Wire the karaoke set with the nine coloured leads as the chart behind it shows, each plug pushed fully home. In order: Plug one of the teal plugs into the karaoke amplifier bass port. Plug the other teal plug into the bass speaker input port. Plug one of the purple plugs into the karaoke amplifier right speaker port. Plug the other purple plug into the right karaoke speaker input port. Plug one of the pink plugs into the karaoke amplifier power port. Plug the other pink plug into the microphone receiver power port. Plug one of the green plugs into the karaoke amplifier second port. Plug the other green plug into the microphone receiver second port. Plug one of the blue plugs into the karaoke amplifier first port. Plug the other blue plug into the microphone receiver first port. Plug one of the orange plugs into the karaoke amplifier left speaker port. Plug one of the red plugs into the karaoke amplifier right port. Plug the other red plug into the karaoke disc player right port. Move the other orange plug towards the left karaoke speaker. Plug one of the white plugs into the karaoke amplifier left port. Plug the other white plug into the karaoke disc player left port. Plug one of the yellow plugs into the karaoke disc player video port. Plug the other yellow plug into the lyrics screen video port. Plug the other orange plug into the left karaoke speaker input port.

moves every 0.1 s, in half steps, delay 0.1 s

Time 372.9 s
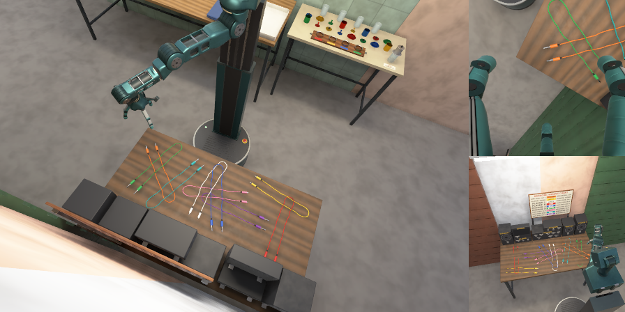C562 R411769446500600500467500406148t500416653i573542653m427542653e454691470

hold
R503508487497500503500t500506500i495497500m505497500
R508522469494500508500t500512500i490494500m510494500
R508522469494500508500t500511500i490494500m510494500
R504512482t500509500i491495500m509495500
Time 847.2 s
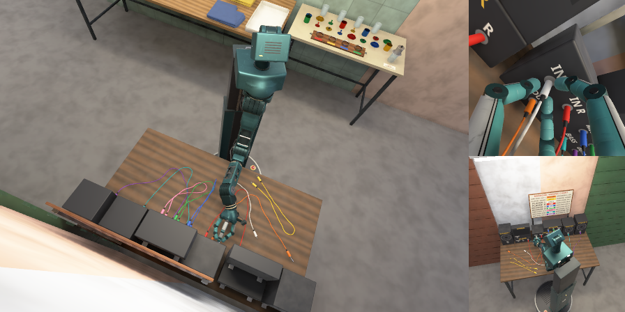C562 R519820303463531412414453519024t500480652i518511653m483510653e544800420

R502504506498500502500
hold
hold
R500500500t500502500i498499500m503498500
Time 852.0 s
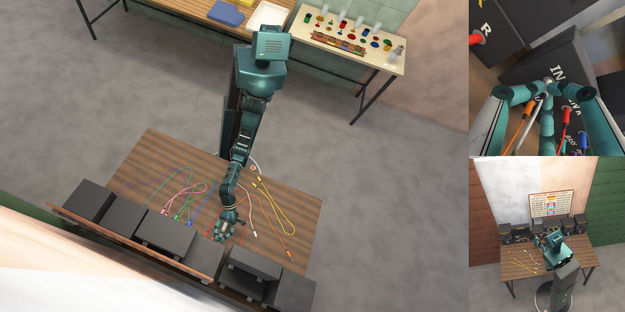C562 R518819302464530412414452519005t500487652i508504650m490506652e544800419

R489500479
hold
R489502479
R491500479
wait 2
R497500490t500511494i487493492m516491491
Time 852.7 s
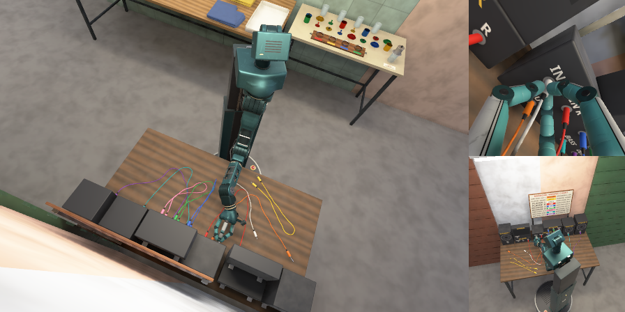C562 R518819302464529412414452519005t500487652i508504650m490506652e544800418

R500500500t500501500i499500500m501500500
R500500500t500499500i501500500m499500500
R500498502t500499500i501501500m499501500
R502490506t500498499i501501499m499501499
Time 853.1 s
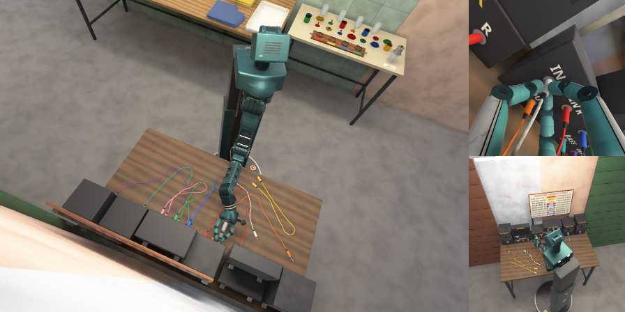C562 R518819303463529412415452520009t500485652i509505651m488507653e544800420

R505478514t500498499i502501499m499501499
R513464527t500495499i506503501m494504499
R520456539500498500500t500497500i504503502m495503500
R537464552504488498500t500499501i504502502m497502500
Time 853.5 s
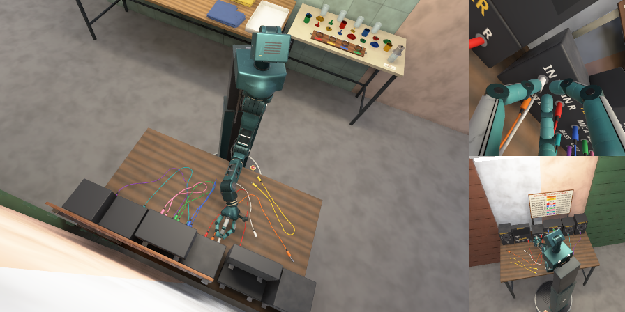C562 R520814307464529412414452519018t500481651i513507650m485509652e545800422

R553478557508478496500
R562500547510472497500i502501501
R562518531512468497500
R561528521514466497500
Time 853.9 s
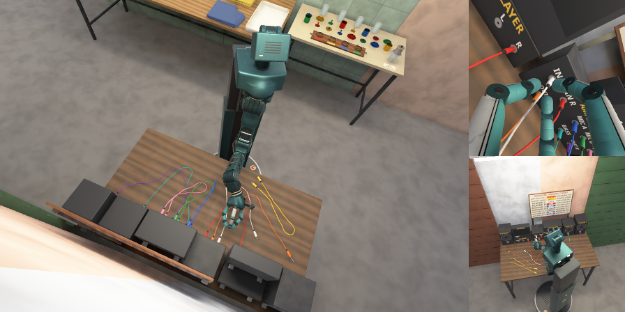C562 R532811318479536409412453502021t500481652i515509652m483510652e548801430

R559532517514464499500
R557536515514464499500
R557538513514464499500
R555542511514466501500
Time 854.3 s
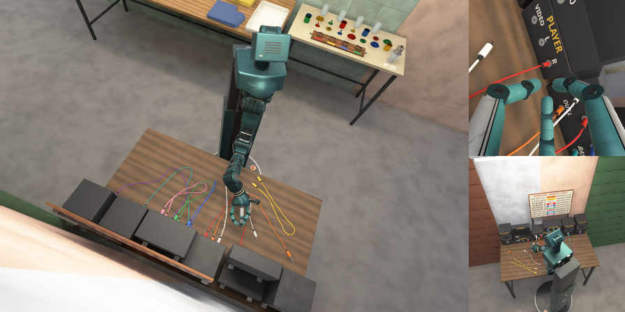C562 R547820322506546412415456471021t500481652i516509652m483510652e548801429

R555544511514466503500
R550544509512468503500
R540542506510474503500
R528538505508482500500
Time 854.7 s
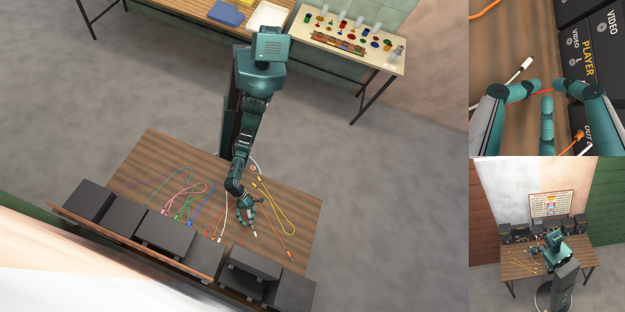C562 R558830324525554419425457449021t500481652i516509652m483510652e547801425

R518532503506488500500
R508518502
R502506500
hold
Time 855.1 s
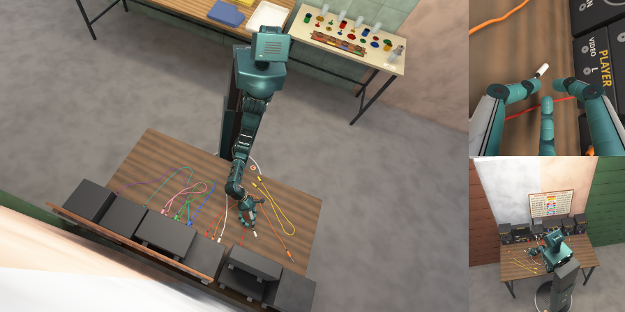C562 R561834325529556422428459444021t500481652i516509652m483510652e547801424

hold
R511502487
R519504475
R522504469
R522506469
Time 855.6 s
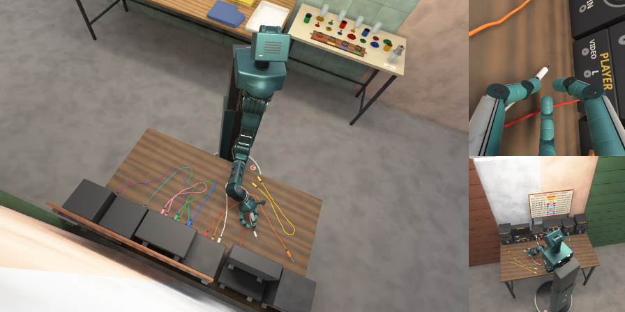C562 R563835321529556422428459444021t500481652i516509652m483510652e547800420

R518512471
R513518479
R507520486
R502522494
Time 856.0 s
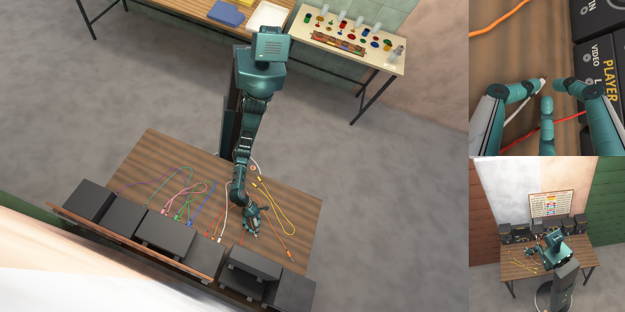C562 R567837316529556422428459444021t500481652i516509652m483510652e547799416

R500518498
R500510498
R500504500
R500504500
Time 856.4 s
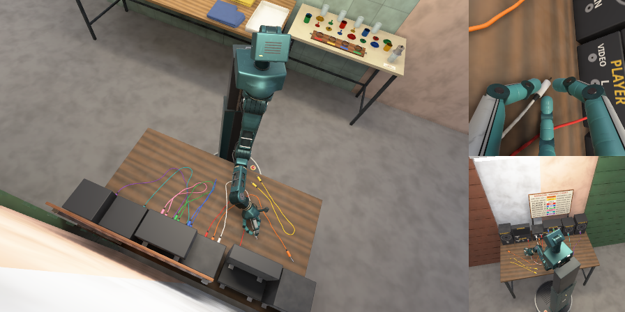C562 R567840315529556422428459444021t500482652i516509652m483510652e547799416

Rt500502500i498499500m501499500
Rt500504500i496498500m503498500
Rm503498501
Rt500504500i496497500m503498501
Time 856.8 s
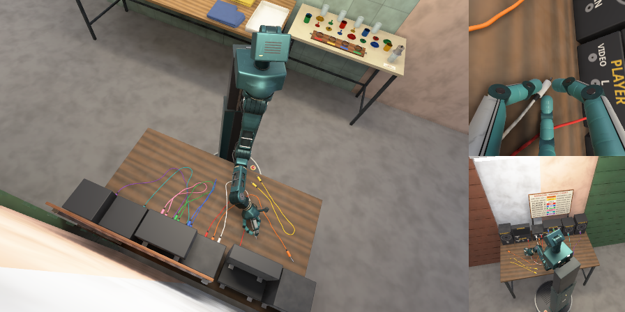C562 R567841315529556422428458444017t500484652i514508652m485509652e547799416

Rt500504500i496498500m503498500
Rt500502499i497498498m503498498
Rt500506497i492496496m508495496
Rt500507497i493496496m509495496
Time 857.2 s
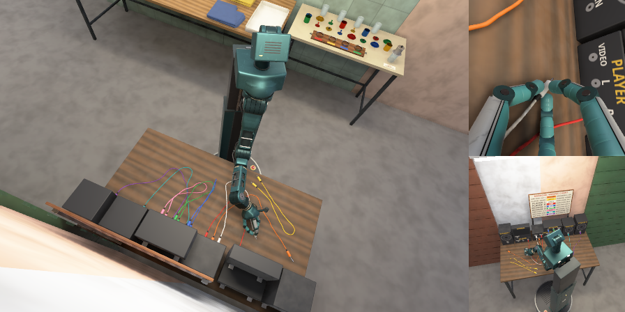C562 R567841315529556422428459444009t500486652i509505651m487507652e547799416

Rt500505498i497498499m505497498
R500496500
R500490500i501501501
R500480500
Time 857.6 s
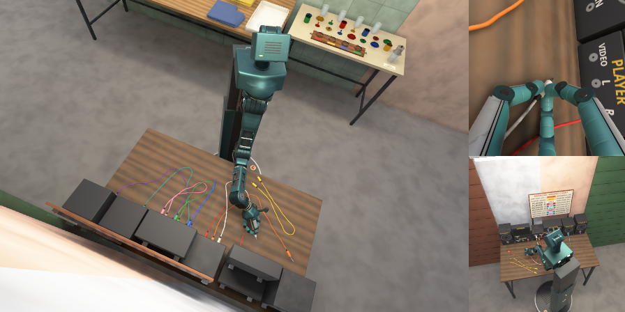C562 R567840315529556422428459444005t500487652i505503650m488507652e547799416

R500472500
R500466500
R500464500
R500476498
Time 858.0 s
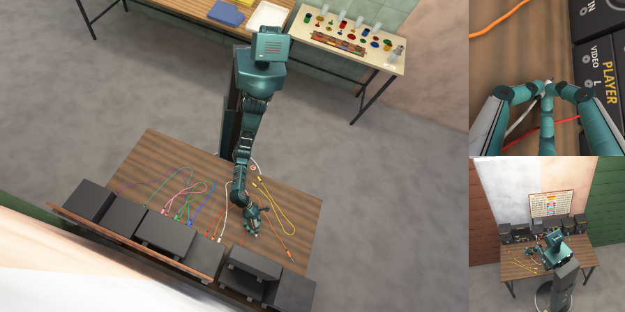C562 R567834315529556422428459444005t500487652i505503650m488507652e547799416

hold
hold
hold
R502486502
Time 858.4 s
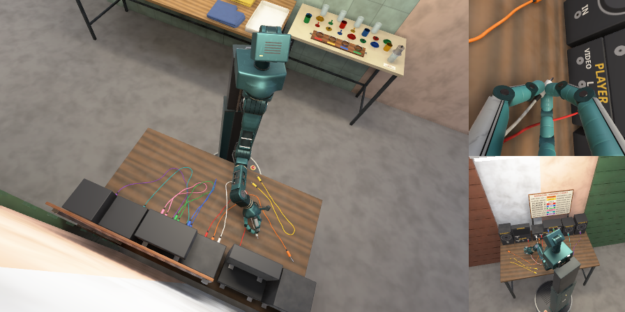C562 R567832315529556422428459444005t500487652i505503650m488507652e547799415

R506470502500498500500
R516458503500494500500
R526454503500492500500
R538460506500488500500
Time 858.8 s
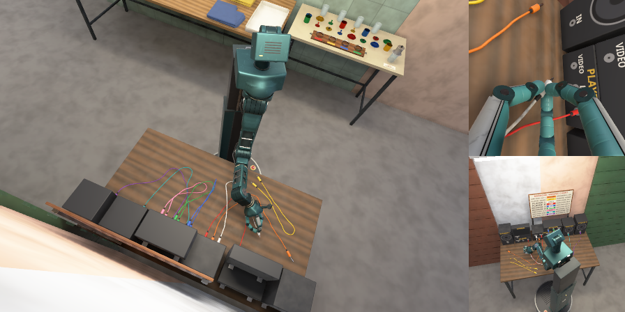C562 R569825316531556423430459442005t500487652i505503650m488507652e547799414

R548470509500484500500
R554480509500482500500
R556486509500482500500
R556492509500482500500
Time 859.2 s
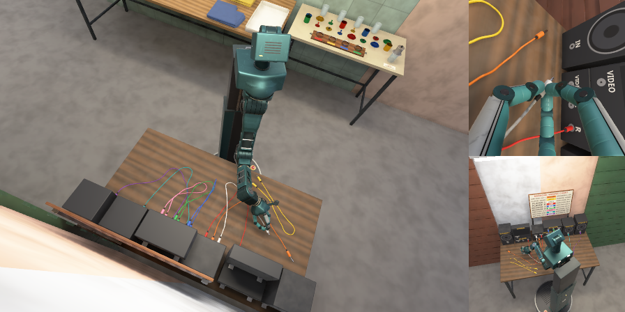C562 R580819318539556427437458434005t500487652i505503650m488507652e548798412

R558500509500480500500
R558508509500480500500
R556516509500482500500
R550526509500484500500
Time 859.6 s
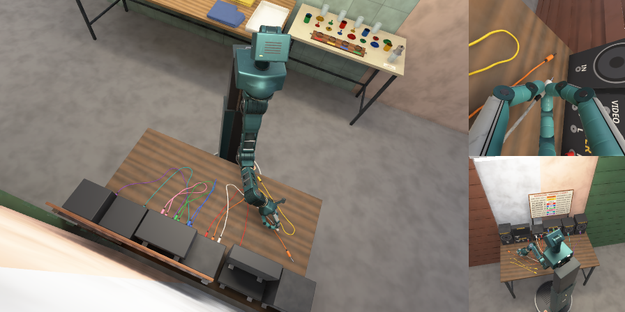C562 R593820320549556433447458426005t500487652i505503650m488507652e551797409

R542534508500484500500
R530538506500488500500
R518538503
R508530502500498500500
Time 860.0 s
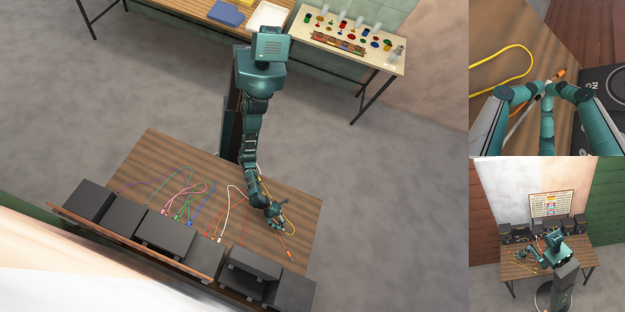C562 R602829321555556438455458421005t500487652i505503650m488507652e553797408

R504522502
R500512502
hold
R500502500
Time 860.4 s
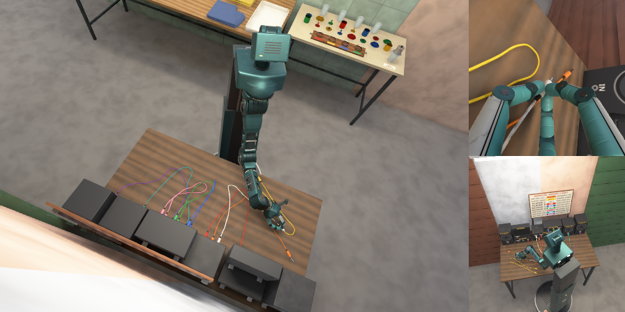C562 R602832322555556438455458421005t500487652i505503650m488507652e553797409

hold
R500500500
hold
R502498502
R509496511
R519494521500502500500
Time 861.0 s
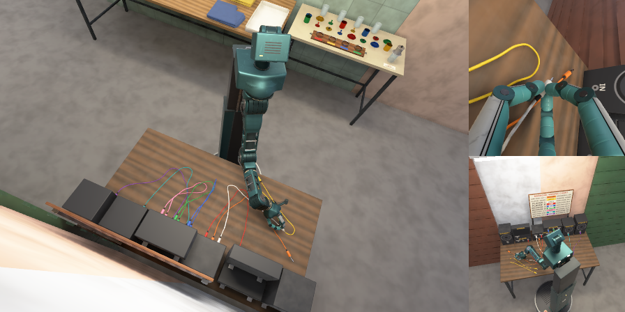C562 R602831322555556438455458421005t500487652i505503650m488507652e553797409

R528496532500504500500
R532498536
R530500536500504498500
R524502529
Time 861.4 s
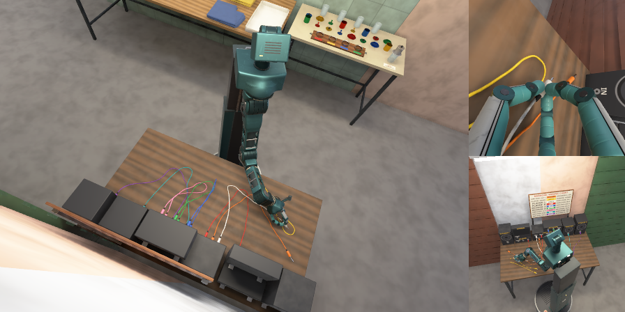C562 R608831328554556437453458422005t500487652i505503650m488507652e554799414

R519504519
R511504513
R506502506
hold
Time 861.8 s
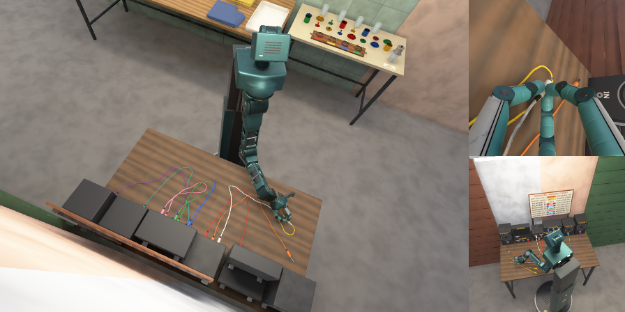C562 R612831333553556437452459423005t500487652i505503650m488507652e554800419

hold
hold
R498486498500502500500
R498472494
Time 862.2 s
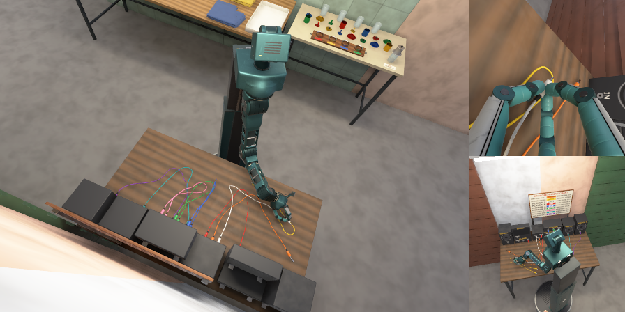C562 R612832333554556437452459423005t500487652i505503650m488507652e554800419

R497460484500504500500
R494454472500506500500
R492458460500506500500
R491468451500508500500
